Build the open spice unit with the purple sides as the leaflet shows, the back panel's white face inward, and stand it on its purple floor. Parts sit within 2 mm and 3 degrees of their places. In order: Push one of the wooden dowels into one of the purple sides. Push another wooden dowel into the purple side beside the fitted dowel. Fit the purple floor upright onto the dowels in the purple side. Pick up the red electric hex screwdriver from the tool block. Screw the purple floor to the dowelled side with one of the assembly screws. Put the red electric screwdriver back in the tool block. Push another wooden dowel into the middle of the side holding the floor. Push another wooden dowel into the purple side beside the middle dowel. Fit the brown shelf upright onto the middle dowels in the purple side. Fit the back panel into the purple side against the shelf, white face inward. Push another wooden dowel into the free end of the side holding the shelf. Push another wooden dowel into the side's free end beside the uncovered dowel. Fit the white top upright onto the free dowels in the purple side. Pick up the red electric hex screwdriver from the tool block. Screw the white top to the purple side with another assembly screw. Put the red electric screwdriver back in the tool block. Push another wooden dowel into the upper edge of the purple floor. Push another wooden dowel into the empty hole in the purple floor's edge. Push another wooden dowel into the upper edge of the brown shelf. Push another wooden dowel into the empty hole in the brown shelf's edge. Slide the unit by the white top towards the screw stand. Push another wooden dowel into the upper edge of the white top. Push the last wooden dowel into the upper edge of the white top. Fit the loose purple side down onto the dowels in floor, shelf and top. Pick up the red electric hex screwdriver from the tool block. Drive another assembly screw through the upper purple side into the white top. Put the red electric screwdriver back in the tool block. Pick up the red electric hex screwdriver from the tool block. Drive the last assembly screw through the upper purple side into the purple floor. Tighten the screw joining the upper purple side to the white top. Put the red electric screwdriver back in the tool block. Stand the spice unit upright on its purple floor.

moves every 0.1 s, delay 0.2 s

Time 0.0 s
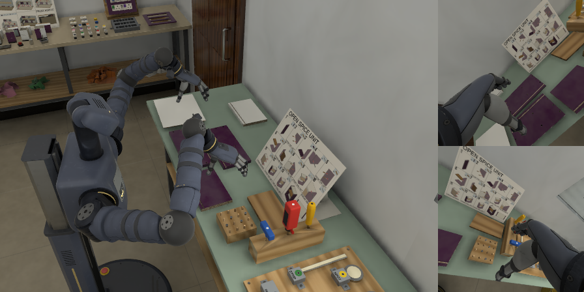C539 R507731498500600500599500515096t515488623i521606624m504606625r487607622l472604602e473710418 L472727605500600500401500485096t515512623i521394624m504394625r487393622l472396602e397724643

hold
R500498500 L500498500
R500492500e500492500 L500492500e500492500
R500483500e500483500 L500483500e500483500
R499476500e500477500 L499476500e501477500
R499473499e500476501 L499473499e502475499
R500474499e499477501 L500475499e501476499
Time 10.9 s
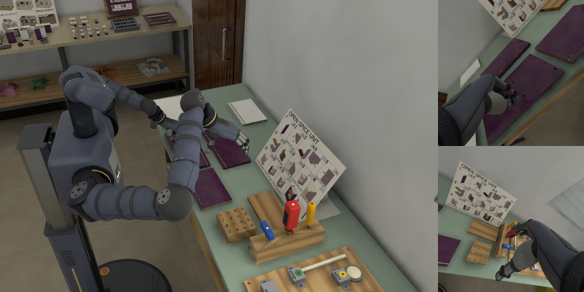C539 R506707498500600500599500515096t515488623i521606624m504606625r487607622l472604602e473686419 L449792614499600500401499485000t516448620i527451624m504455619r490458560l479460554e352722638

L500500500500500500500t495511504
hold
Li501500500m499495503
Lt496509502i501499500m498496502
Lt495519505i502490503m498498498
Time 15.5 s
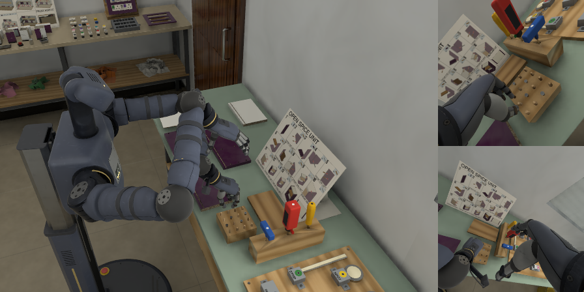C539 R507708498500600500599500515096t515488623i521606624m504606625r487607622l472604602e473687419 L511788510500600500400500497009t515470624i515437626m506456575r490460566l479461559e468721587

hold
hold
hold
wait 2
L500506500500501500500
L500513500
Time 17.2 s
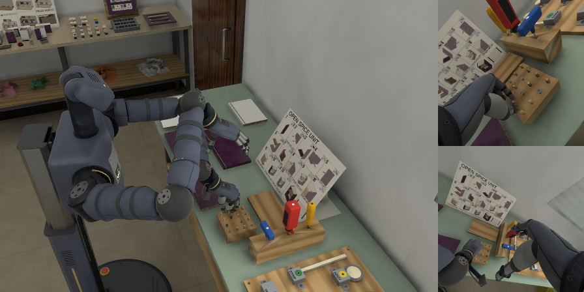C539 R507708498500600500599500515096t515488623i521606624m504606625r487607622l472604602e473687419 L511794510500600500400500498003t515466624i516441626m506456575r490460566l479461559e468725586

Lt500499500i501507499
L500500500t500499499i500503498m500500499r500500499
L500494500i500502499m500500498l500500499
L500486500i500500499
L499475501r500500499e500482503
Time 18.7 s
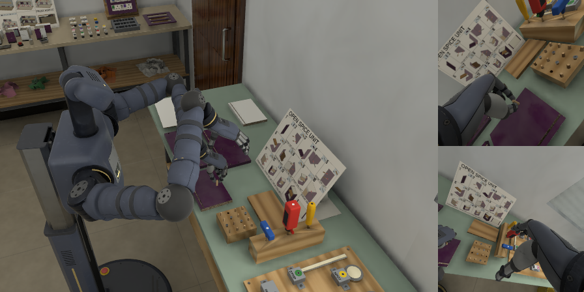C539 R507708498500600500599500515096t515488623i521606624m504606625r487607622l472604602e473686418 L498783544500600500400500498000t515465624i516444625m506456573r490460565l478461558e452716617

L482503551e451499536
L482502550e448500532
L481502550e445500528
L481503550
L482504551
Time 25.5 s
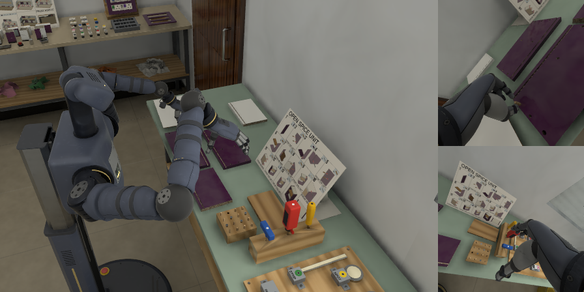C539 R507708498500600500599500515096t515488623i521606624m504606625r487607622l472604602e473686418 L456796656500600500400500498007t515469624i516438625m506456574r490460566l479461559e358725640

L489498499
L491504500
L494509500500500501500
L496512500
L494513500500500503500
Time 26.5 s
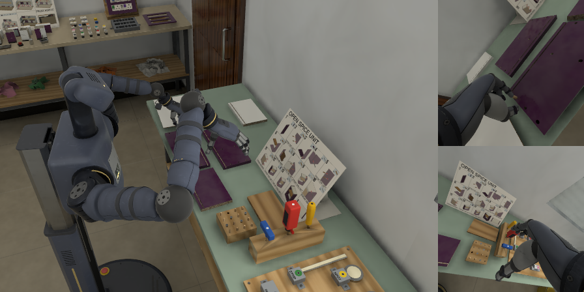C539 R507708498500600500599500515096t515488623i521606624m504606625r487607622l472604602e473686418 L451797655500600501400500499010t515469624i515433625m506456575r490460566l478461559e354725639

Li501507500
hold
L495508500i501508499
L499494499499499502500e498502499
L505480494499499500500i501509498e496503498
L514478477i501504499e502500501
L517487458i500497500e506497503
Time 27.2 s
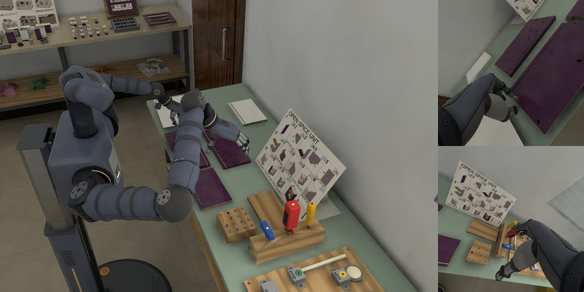C539 R507708498500600500599500515096t515488623i521606624m504606625r487607622l472604602e473687418 L451796655499600500400499498008t515470624i515437626m506456574r490460566l478461559e353725638

L517495448
L518496448i499496500
L517499449500500500500
L517498449
L517498448e531499509
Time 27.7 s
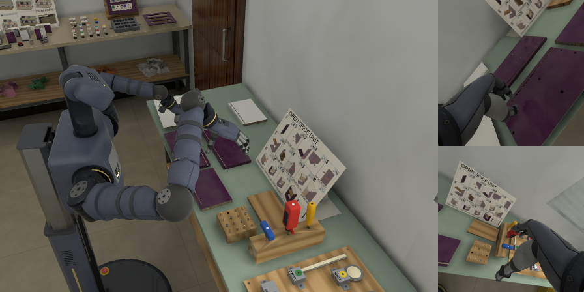C539 R507708498500600500599500515096t515488623i521606624m504606625r487607622l472604602e473686418 L459790634500600500400500498007t515469624i516438625m506456575r490460566l478461559e357724640

L517497448
L518497449
L517498449
L517498449
L517497449
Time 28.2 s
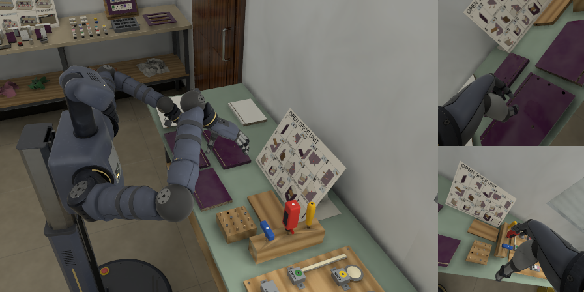C539 R507708498500600500599500515096t515488623i521606624m504606625r487607622l472604602e473686418 L469788607500600500400500498008t515469624i515437625m506456575r490460566l478461559e376722645

L517497448
L517497448e566492487
L517498448
L517498449
L517498449
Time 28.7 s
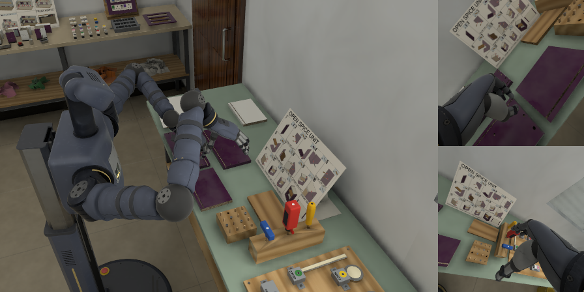C539 R507708498500600500599500515096t515488623i521606624m504606625r487607622l472604602e473686418 L479787579500600500400500498008t515469624i515437625m506456575r490460566l478461559e409718643

L517497449e557499465
L517497448e554498460
L517497448e549497457
L517498448e543500456
L517498449e538501453
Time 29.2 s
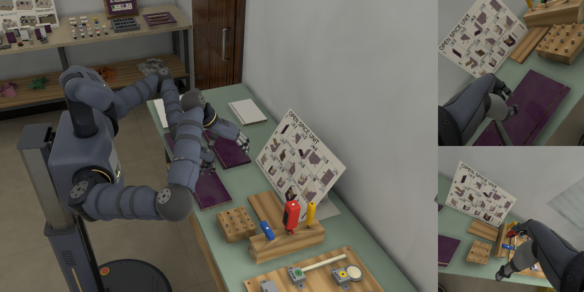C539 R507708498500600500599500515096t515488623i521606624m504606625r487607622l472604602e473686419 L487786554500600500400500498008t515469624i515437625m506456575r490460566l478461559e441717627

L516498449
L517497449
L517497449e524503452
L516499451e520502451
L512506463
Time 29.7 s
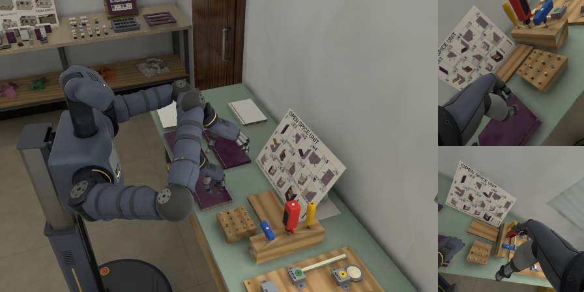C539 R507708498500600500599500515096t515488623i521606624m504606625r487607622l472604602e473686418 L498785524500600500400500498008t515469624i515437625m506456575r490460566l478461559e461718602

L507514477
L504511490
L501504498
hold
hold
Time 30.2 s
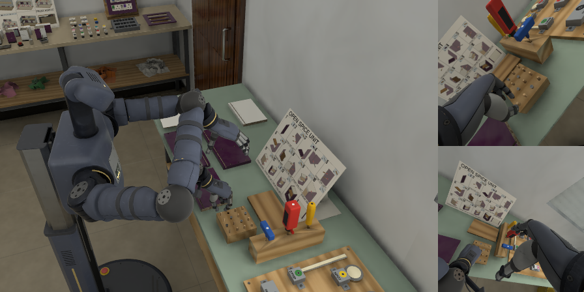C539 R507708498500600500599500515096t515488623i521606624m504606625r487607622l472604602e473686419 L504788506500600500400500498008t515469624i515437625m506456575r490460566l479461559e468721585

hold
L500500500
hold
hold
hold
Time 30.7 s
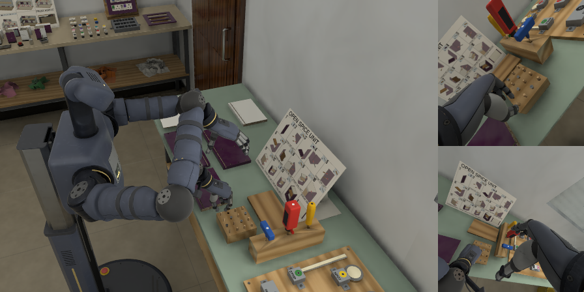C539 R507708498500600500599500515096t515488623i521606624m504606625r487607622l472604602e473686418 L504788507500600500400500498008t515469624i515437625m506456575r490460566l479461559e468721585

L501506501
L501512501
L501514501
L500512500
L500507500
hold
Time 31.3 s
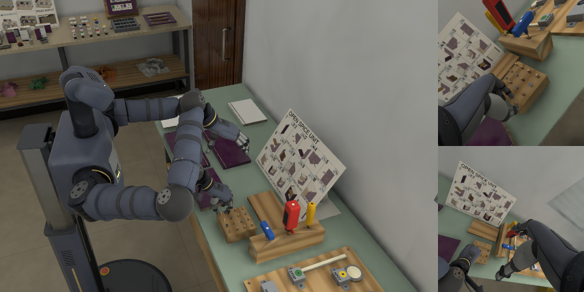C539 R507708498500600500599500515096t515488623i521606624m504606625r487607622l472604602e473686418 L504793507500600500400500498008t515469624i515437625m506456575r490460566l479461559e468724585

hold
Lt500496500i500502500
Li500503500
Lt500495500
Lt500495500i500503500
Lt500496500i501503500
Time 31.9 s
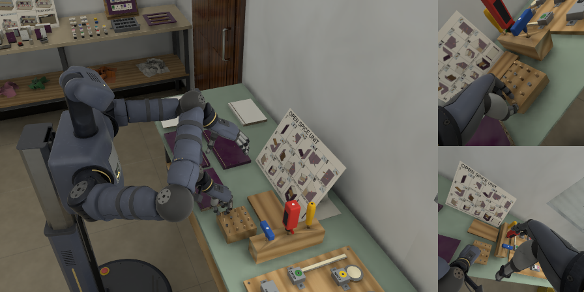C539 R507708498500600500599500515096t515488623i521606624m504606625r487607622l472604602e473686418 L504794507500600500400500498004t515467624i516439625m506456574r490460566l479461559e468725585

Lt500496500i501503501
Lt500500499i500503501
Lt500500499i500504500
Lt500498499
Lt500497500i500502499m500500499
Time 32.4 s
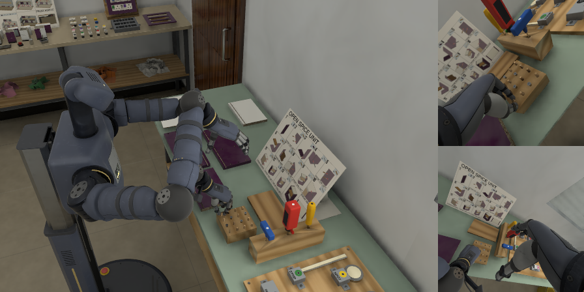C539 R506708498500600500599500515096t515488623i521606624m504606625r487607622l472604602e473686418 L504794507500600500400500498000t515464624i516443626m506456574r490460566l479461559e468725585

L499500500i500501499r500500499l500500499
L499494500m500500498
L500486500e501488499
L500475501
L497469506
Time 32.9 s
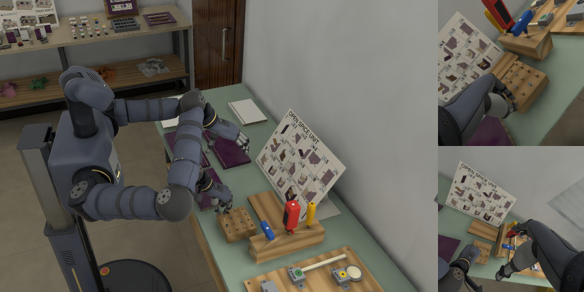C539 R507708498500600500599500515096t515488623i521606624m504606625r487607622l472604602e473686418 L504792507500600500400500498000t515464625i516444625m506456573r490460565l478461558e468725585

L490477522
L482491539
L478499549e481496545
L477502551e477494546
L477504550
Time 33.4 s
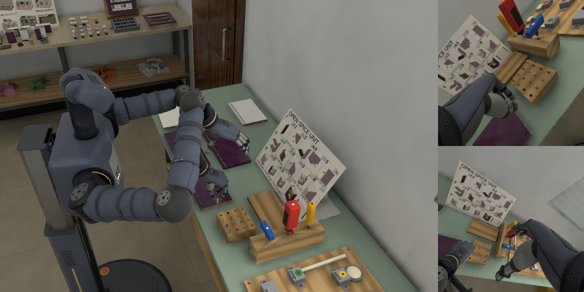C539 R507708498500600500599500515096t515488623i521606624m504606625r487607622l472604602e473687419 L499782518500600500400500498000t515464625i516444625m506456573r490460565l478461558e465718595

L477505549
L478504549
L478503549e458498544
L477503549e453498541
L477502549e447500538
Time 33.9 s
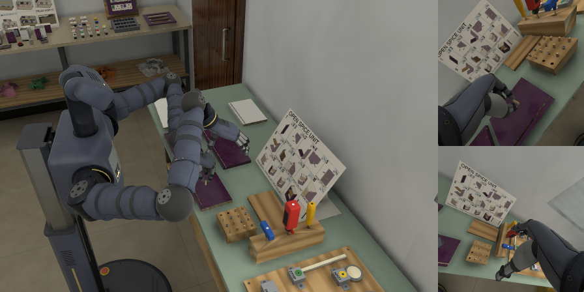C539 R507708498500600500599500515096t515488623i521606624m504606625r487607622l472604602e473686418 L487784542500600500400500498000t515464625i516444625m506456573r490460565l478461558e448717621

L477503549e440503536
L478502549e434502532
L477503549
L477503550
L478503550
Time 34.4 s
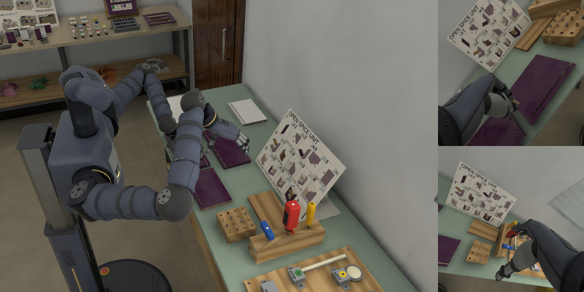C539 R507708498500600500599500515096t515488623i521606624m504606625r487607622l472604602e473686418 L474786572500600500400500498000t515464625i516444625m506456573r490460565l478461558e417717641

L478503550
L477503549
L477503549
L478504550e438508485
L478504550e446508482
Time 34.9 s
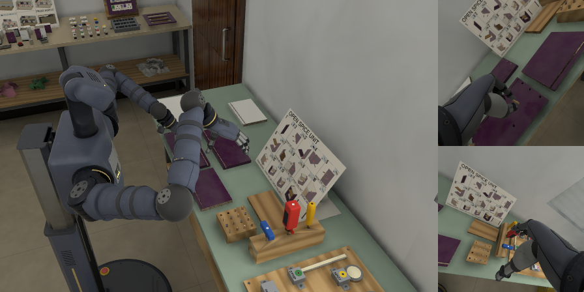C539 R507708498500600500599500515096t515488623i521606624m504606625r487607622l472604602e473686418 L462787596500600500400500498000t515464625i516444625m506456573r490460565l478461558e376722645

L478503549e454503482
L478502549501500500500e463497483
L477503550e471497484
L477503550e477497486
L477503549e481498488
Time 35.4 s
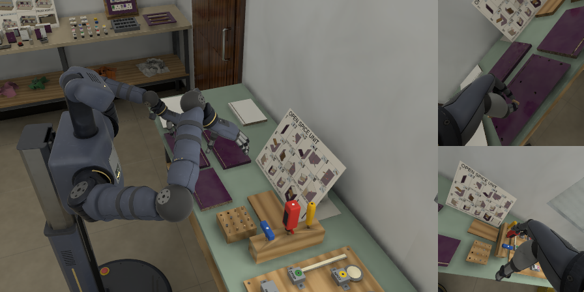C539 R507708498500600500599500515096t515488623i521606624m504606625r487607622l472604602e473687419 L449789625500600500400500498000t515464625i516444625m506456573r490460565l478461558e348724636

L479505547e486501491
L485512534
L491518519
L497513508
hold
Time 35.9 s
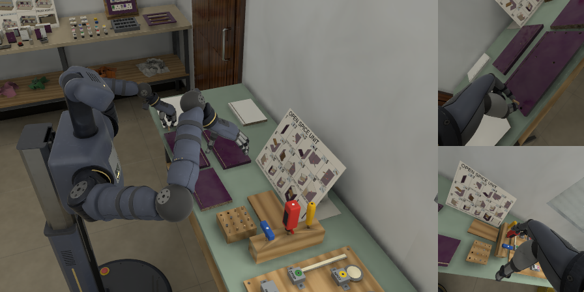C539 R506708498500600500599500515096t515488623i521606624m504606625r487607622l472604602e473687418 L438793647500600500400500498000t515464625i516444625m506456573r490460565l478461558e340724630

hold
hold
hold
hold
hold
hold
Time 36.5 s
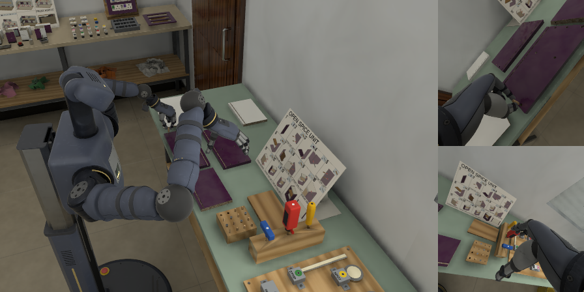C539 R507708498500600500599500515096t515488623i521606624m504606625r487607622l472604602e473687419 L438795649500600500400500498000t515464625i516444625m506456573r490460565l478461558e340724631

hold
L498504499
L498508499
L498509499
L500507500
L500504500
L500500499t500497499
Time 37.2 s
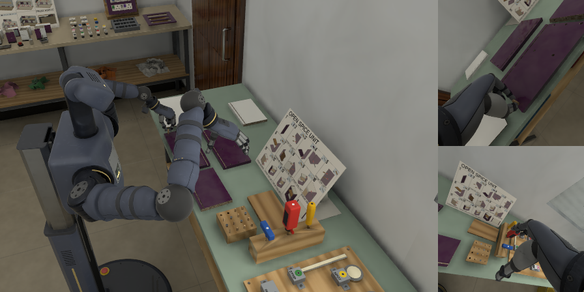C539 R507708498500600500599500515096t515488623i521606624m504606625r487607622l472604602e473687419 L437798648500600501400500498000t515464625i516444625m506456573r490460565l478461558e340724631

L500494499
L500489500
L500491500
hold
hold
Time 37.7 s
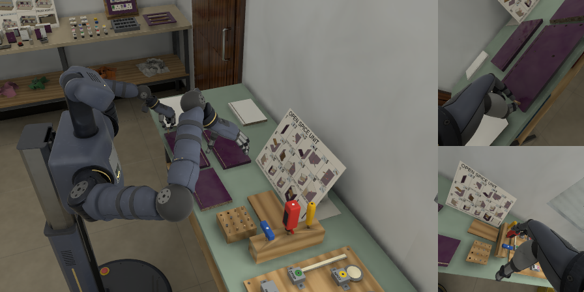C539 R507708499500600500599500515096t515488623i521606624m504606625r487607622l472604602e473687419 L437797648500600500400500498000t515463624i516444625m506456573r490460565l478461558e340723630

hold
Lt500508500i499492500m500500502r500500501l501500501
Lt500509500
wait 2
L498498500t500501500
L493495500
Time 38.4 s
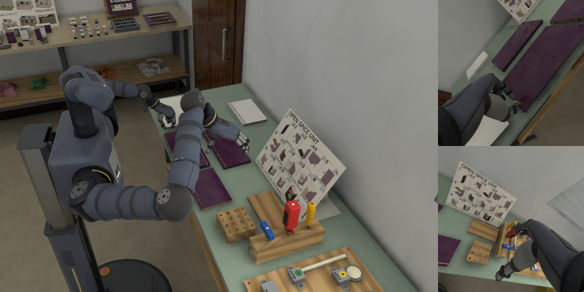C539 R507708498500600500599500515096t515488623i521606624m504606625r487607622l472604602e473687419 L437796648500600501400500498007t515469624i515438625m506456574r490460566l479461559e340723630

L490496500
L491501499e492502494
L493506499e495504496
L496510500499500501500
L496511500499500502500
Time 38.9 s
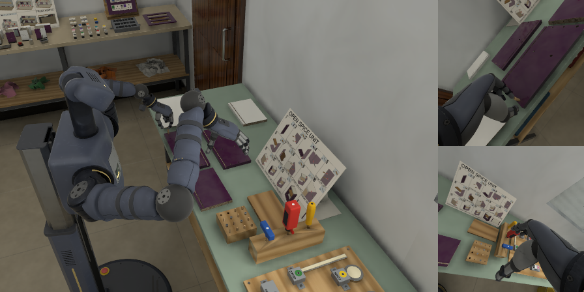C539 R506708498500600500599500515096t515488623i521606624m504606625r487607622l472604602e473686419 L434795648500600501400500498009t515470624i515438625m506456574r490460566l479461559e337723628

L494511499499500503500
L493511499i500500501
hold
hold
Li500504500
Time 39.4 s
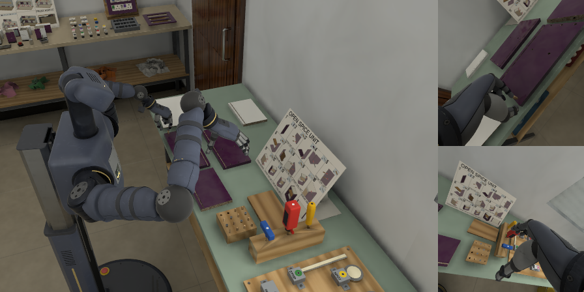C539 R507708498500600500599500515096t515488623i521606624m504606625r487607622l472604602e473687419 L433797648500600500400500498010t515470624i515435625m506456575r490460566l479461559e337724628

Li501504500
Li501505499
hold
L498500500i501505499
L501485501500500501500i501506499
L504478502
L502485500500500499500i499500500
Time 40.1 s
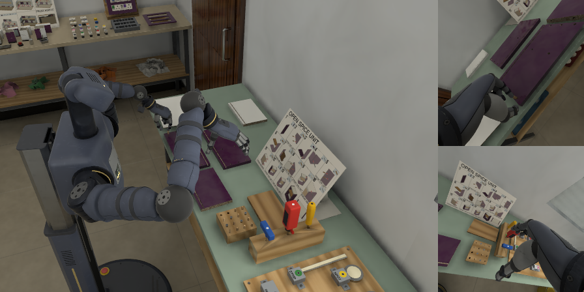C539 R507708498500600500599500515096t515488623i521606624m504606625r487607622l472604602e473687419 L432797648499600500400499498010t515470624i515435626m506456574r490460566l479461559e336724628

L501495499i499497500
hold
Li500498500
hold
B500500501
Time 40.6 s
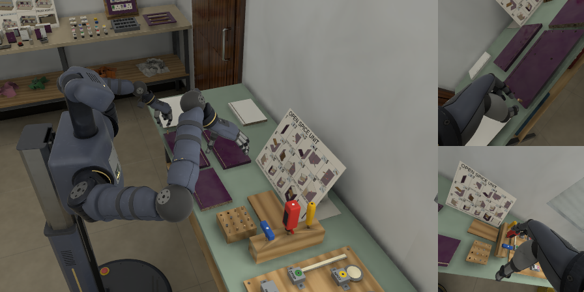C539 R507708498500600500599500515096t515488623i521606624m504606625r487607622l472604602e473687419 L433791648500600500400500498008t515470624i515438625m506456574r490460566l479461559e335723627

B497500509
B492500524
L498500501 B486500541
R496499502 B482499555
R496498502 L496500501 B479499565
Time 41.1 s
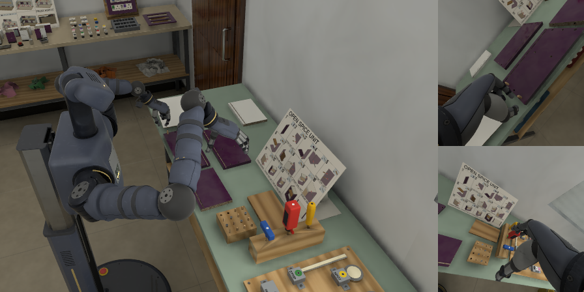C539 R506708502500600500598500518096t515488623i521606624m504606625r487607622l472604602e474687421 L428791649500600500400500495009t515470624i516437625m506456575r490460566l479461559e331723626

R498499501 B477499569
L499499499 B477499568
B478499564
B481499556
L501500500 B486499543
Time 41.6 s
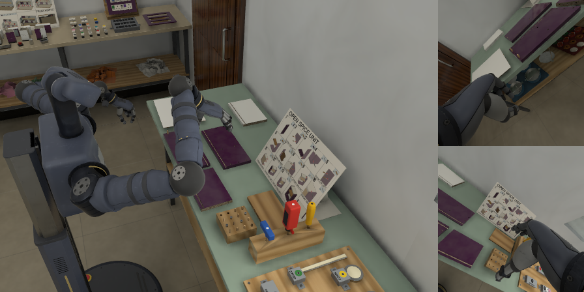C539 R492708529500600500592500540096t515488623i521606624m504606625r487607622l472604602e480687443 L381791654500600500404500472009t515470624i516437625m506456575r490460566l479461559e293723608

L502500500 B491500527
L504500500
R504501498 L505500500
R503501498 L503500500
hold
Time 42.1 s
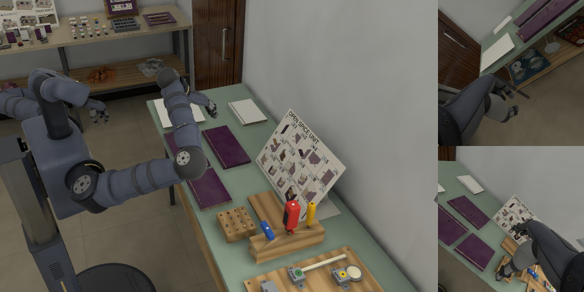C539 R480707542500600500585500553096t515488623i521606624m504606625r487607622l472604602e481687456 L354791651501600500409501459009t515470624i516437625m506456575r490460566l479461559e273723593

hold
hold
hold
hold
Lt501499501i500498501
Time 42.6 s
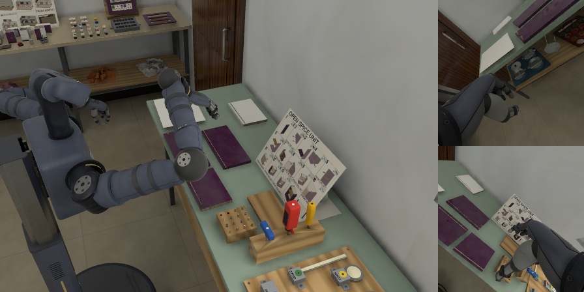C539 R481708542500600500585500552096t515488623i521606624m504606625r487607622l472604602e481687455 L355791651500600500409500459009t515470624i516437625m506456575r490460566l479461559e274723594

Lt517497501i499484502m500500508r500500502
Lt540476491i499457497m498488533r499499520l500501507
Lt548457475i505439484m496443550r496470550l496491531
Lt533444460i509442475m497401525r492418544l487456544
Lt506447456i509462476m500404493r493399510l480420520
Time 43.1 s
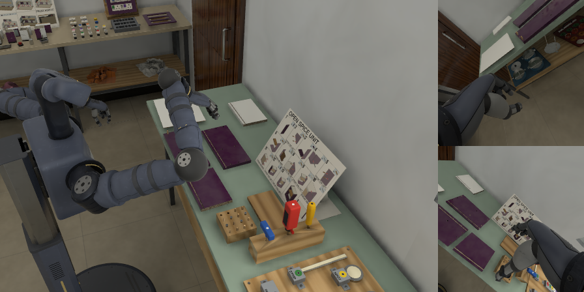C539 R481708542500600500585500552096t515488623i521606624m504606625r487607622l472604602e481687455 L356791651500600500409500459013t533465624i515420627m506456586r490461571l479461561e274723594

Lt491464469i507482486r496424482l483427496
Lt493484484i504495495m502486489l490462485
Lt494498500i498511511m500506505r500495495l497491493
Lt496515511i491542526m499551521r501523515l500510507
Lt487529515i492573526m500592500r504575515l508543514
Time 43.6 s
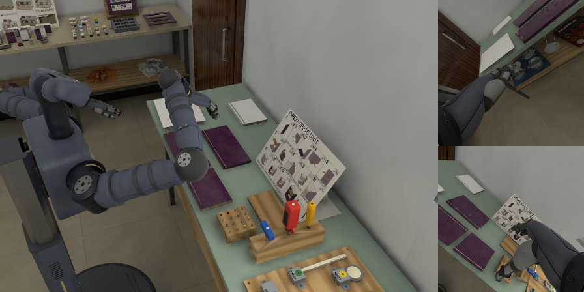C539 R481708542500600500585500552096t515488623i521606624m504606625r487607622l472604602e481687455 L356791651500600500409500459029t560398573i526359600m504349605r482358600l459382590e274723594

Lt476542509i495573514m502591466r507597479l518573493
Lt470542498i500553500m503555450r506573452l517565465
Lt477531494i500525496r504530453l519532458
Lt488516495i501511497m501503488r501504478l507505475
Lt494505497i500503499m500501496l501501491
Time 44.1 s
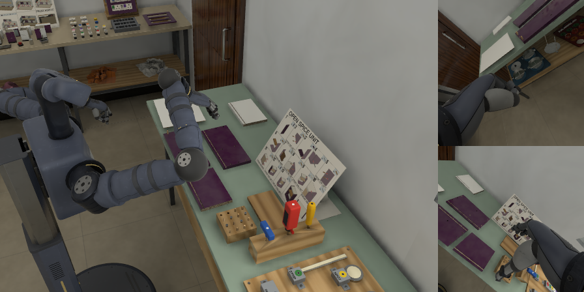C539 R481708542500600500585500552096t515488623i521606624m504606625r487607622l472604602e481687455 L356791651500600500409500459000t536438587i517441627m505453587r489456589l471455587e274723594

Rt501500500i500501500 Lt498503498i500502499r500500498l500500497
Rt520512503i501507497m500504500r500501500 Lt497502498i500502500m500500499
Rt550542495i502517492m500514497r499509497l499502499 Li500501500l500500499
Rt559572477i504532479m500534488r498516493l495508495
Rt535589458i505530478m500534485r496530483l491514489
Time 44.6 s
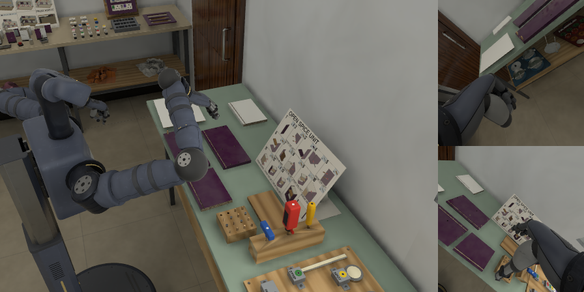C539 R481708542500600500585500552096t519490624i521606624m504607625r487607622l472604602e481687455 L356791651500600500409500459000t523456581i517451625m506457574r490460566l478461560e274723594

Rt494579455m501528482l490515486
Ri502509491r497520484l493510490
Rt482520489i500503496m500508493l496506493
Rt494501501i496490509m499494506r499502497l499502497
Rt496485510i491460523m499451522r501472517l501490508
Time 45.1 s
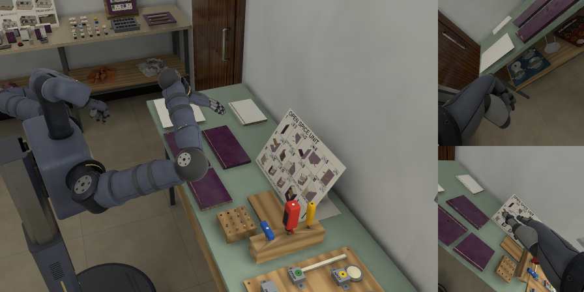C539 R481708542500600500585500552031t565597578i526639603m505649606r483639604l462619590e481687455 L356791651500600500409500459000t521456580i517452625m506457574r490460566l478461560e274723594

Rt488471513i491430523m500407504r504421514l507453518
Rt476459507i495428513m502406464r507403476l514424495
Rt469457495i500448500m503443452r506430449l514432467
Rt478470493i502473495r504473458l518466459
Rt487483496i500491498
